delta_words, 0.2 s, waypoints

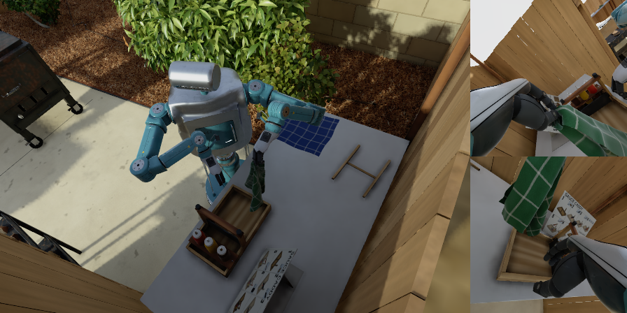R -247 1137 698, 0 100 0, 43 0 -90, 48, tips 15 16 125, 24 78 126, 6 78 125. L -40 950 639, -16 94 -28, 47 33 82, 0, tips 22 -42 122, 24 -56 126, 5 -37 119. Base. Camera 1330, -12 81 58, 99 15 0

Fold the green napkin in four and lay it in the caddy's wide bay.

R right 0 open 1t500500500i500500500m500500500 L right 25 up 28 away 24 tipnear 2 ccw 1 tipleft 1t498477489i496521489m500500500
